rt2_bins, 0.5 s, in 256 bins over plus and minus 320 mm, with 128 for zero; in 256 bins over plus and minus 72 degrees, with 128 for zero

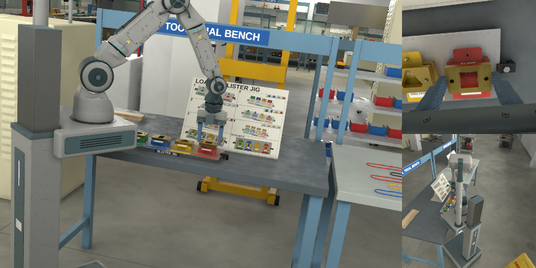R 474 -182 906, 0 1 -100, 58 -81 -1, 70. Base. Camera -796 -1470 1423, 66 70 -26, 74 -66 11

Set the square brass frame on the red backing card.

0 128 128 124 128 128 128 116 128 128 128
